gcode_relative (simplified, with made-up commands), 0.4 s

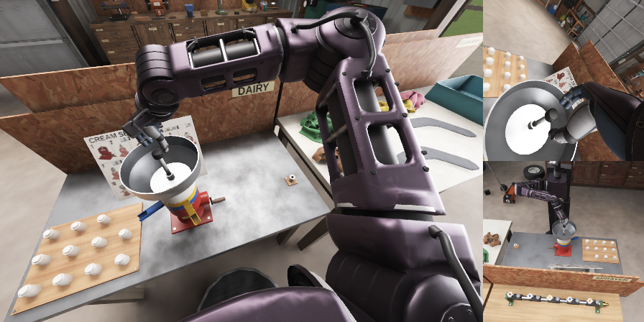R 460 89 403, 2 0 -100, 70 71 1, 46, tips 12 10 104, 20 69 105, 5 69 105, -9 33 55, -18 33 50. Base. Head -18 50. Camera 125 -24 682, 61 -20 -77, -31 -95 0

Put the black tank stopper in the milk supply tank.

G91 G1 X-49.0 Y-60.5 Z17.2 A0.0 B0.0 C0.0 S59.9
M100 (thumb) 0.0 -2.0 0.0
M100 (index) 0.0 2.0 0.0
M100 (middle) 0.0 2.0 0.0
